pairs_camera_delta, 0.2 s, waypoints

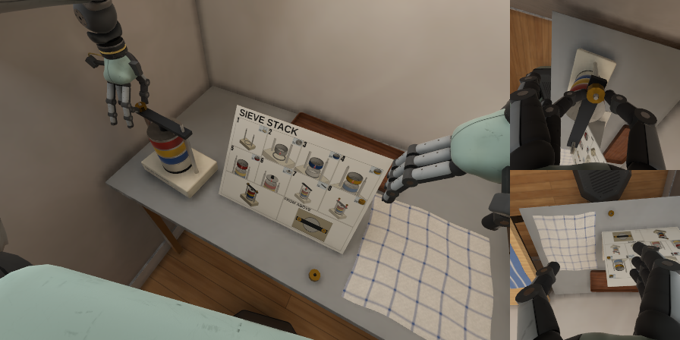R 263 43 338, 0 60 80, -88 -37 28, 112, tips 0 -65 145, 23 64 147, 0 64 147, -23 64 147. L -332 -189 687, 1 61 80, 32 -76 57, 23, tips 0 23 144, 23 -85 142, 0 -18 146, -23 -77 145. Base. Camera 689, 0 -61 -80

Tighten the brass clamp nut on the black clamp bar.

R: position x=+0 y=+0 z=-1 rotation rx=+0.1 ry=-0.3 rz=-0.4 grip=+1 thumb thumb_x=+0 thumb_y=+0 thumb_z=+0 index index_x=+0 index_y=+0 index_z=+0 middle middle_x=+0 middle_y=+0 middle_z=+0 ring ring_x=+0 ring_y=-1 ring_z=+1 | L: position x=+0 y=+0 z=+0 rotation rx=+0.3 ry=+32.3 rz=+42.4 grip=-14 thumb thumb_x=+0 thumb_y=-14 thumb_z=-5 index index_x=+0 index_y=+4 index_z=+1 middle middle_x=+0 middle_y=+18 middle_z=-8 ring ring_x=+0 ring_y=+0 ring_z=+0 | base forward=+0 left=+0 turn_left=+0.0
